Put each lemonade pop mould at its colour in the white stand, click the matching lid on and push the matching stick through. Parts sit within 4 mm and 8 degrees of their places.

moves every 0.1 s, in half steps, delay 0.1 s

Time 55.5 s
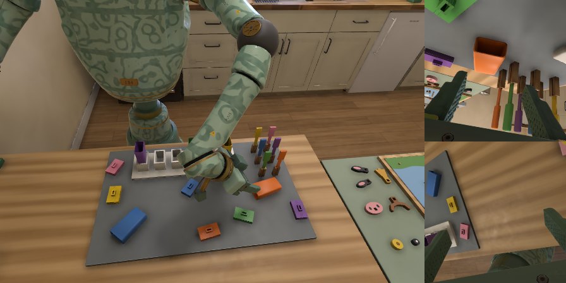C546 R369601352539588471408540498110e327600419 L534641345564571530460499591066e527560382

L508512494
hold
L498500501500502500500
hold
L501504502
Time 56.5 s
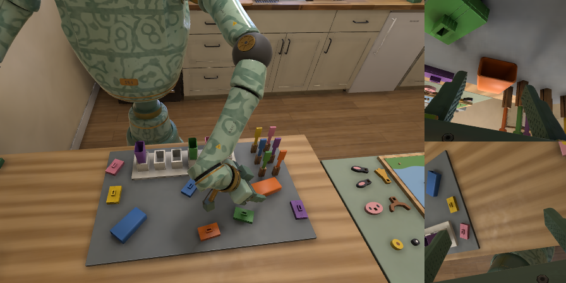C546 R369601353539588471408540498110e327600419 L539651346565571528460500592066e526568383

L507520506
hold
L500500500
hold
hold
L500498500500500500476
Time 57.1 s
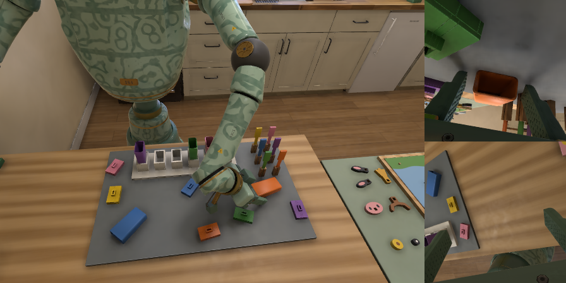C546 R369601353539588471408540498110e327600419 L539654346565571528461500592066e526570384

hold
hold
hold
L501492502
L499480503
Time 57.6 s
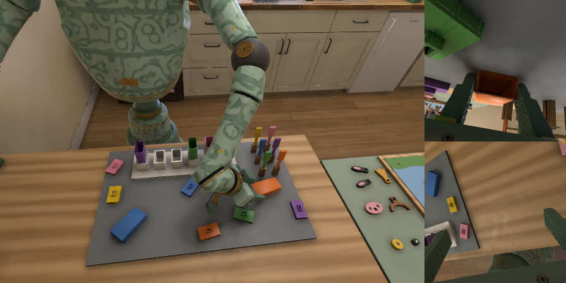C546 R369601353539588471408540498110e327600419 L539653346565571528461500592046e526569384

L491458500498502505500
L477430497495506513500
L451416493491514528500
L419420490486524548500
L391436487485532564500
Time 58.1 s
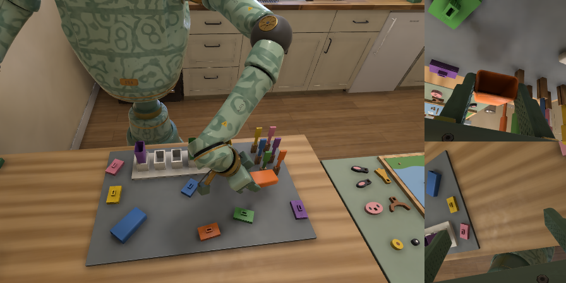C546 R369601353539588471408540498110e327600419 L529635345550585515472499596046e540554387

L373460486485536575500
L367480487489538579500e540508537
L364492489494538584500e525524526
L361496494501538585500
L362494496507540584500
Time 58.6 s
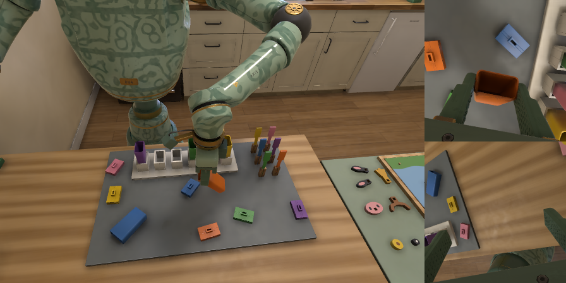C546 R369601353539588471408540498110e327600419 L493630343481598504508498600046e548557395

L372494498509536579500
L389498501512530567500
L418512502512524552500
L448536501508516532500
L475544502505506515500
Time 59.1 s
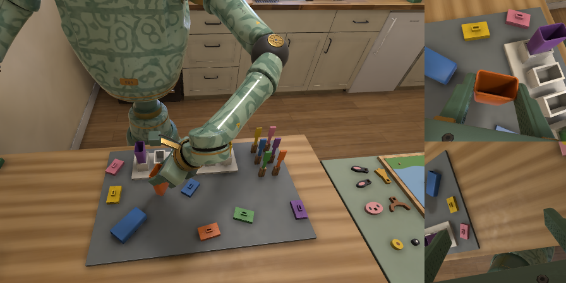C546 R369601353539588471408540498110e327599419 L467632343437574524536500593046e536573391

L492536501
L499524503
hold
hold
L502500499
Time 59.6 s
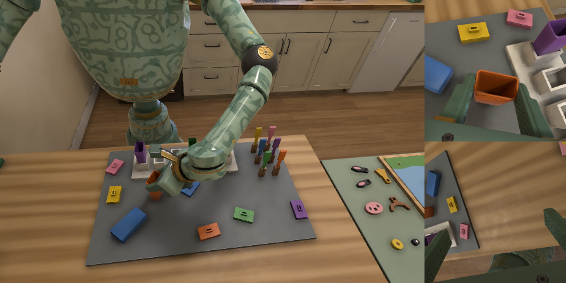C546 R369601353539588471408540498110e327599419 L466638343435572525536500593046e533576391

hold
hold
L501498502500500500513
hold
hold
hold
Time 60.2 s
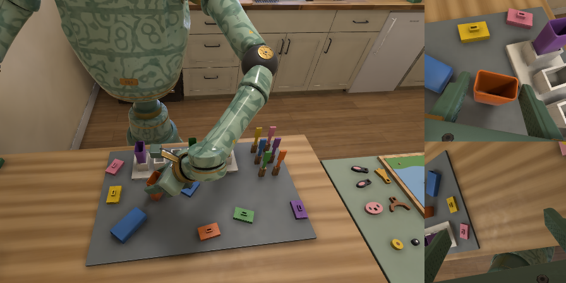C546 R369601353539588471408540498110e327600419 L466638343435572525536499593059e534576391

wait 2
L498502501496502491507
L497504499489502476500
L498506501483502457500
L500508500478502440500e487446471
L500508500473500431500e469438461
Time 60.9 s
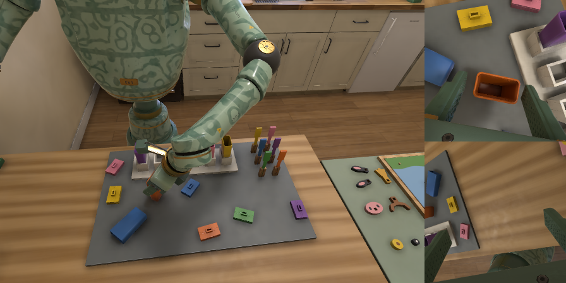C546 R369601353539588471408540498110e327599419 L466640343461591516537500593066e533569387

L500504500472500433500e453444459
L502500499480502450500
L504498498488500468500
L503500501493500485500
L500500500498500495500
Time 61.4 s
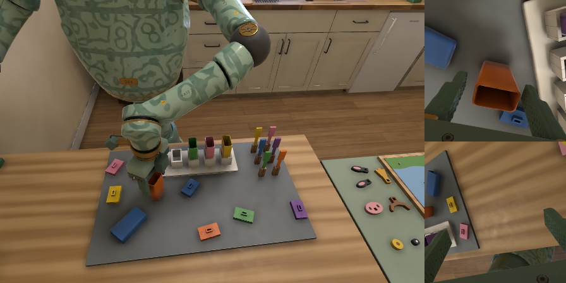C546 R369601353539588471408540498110e327599419 L466640343500600500537501593066e523560380

hold
hold
hold
hold
L501500502500500500476
hold
